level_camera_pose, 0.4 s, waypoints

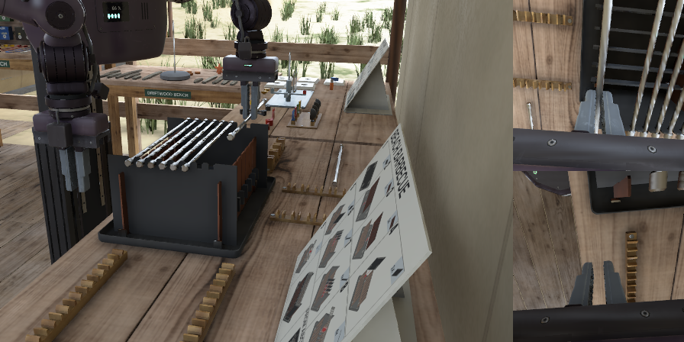R -300 315 786, 0 100 0, 98 0 -21, 12. L -9 252 1056, 0 100 0, -98 0 21, 7. Base. Camera 457, 1 34 94, 100 -2 0
R425579447500600500598500479012 L498563514500600500402500521007 B500500500

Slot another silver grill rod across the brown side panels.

L485565498500600500402500521000
